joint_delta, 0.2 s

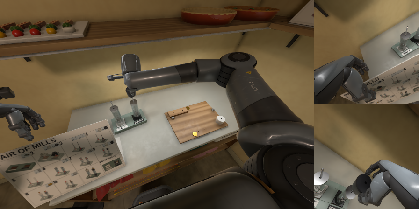R joints 86 48 -83 105 56 -71 83, 630 -12 293, 0 0 -100, 100 2 0, 32, tips 17 13 124, 26 78 125, 6 45 64, -13 42 57. L joints 57 115 -55 114 -79 72 -145, 434 356 337, -34 -9 -94, -90 -26 35, 59, tips 17 -9 124, 27 -85 125, 6 -85 125, -16 -85 121. Torso joints 775. Base. Head -16 47. Camera 127 -22 679, 66 -19 -73, -28 -96 0

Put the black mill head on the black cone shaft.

R496498498499495502502485t501511499i499489499m500500500r500499500 L500501500500500500500501t500500500i500500500m500500500r500500500 B500500500
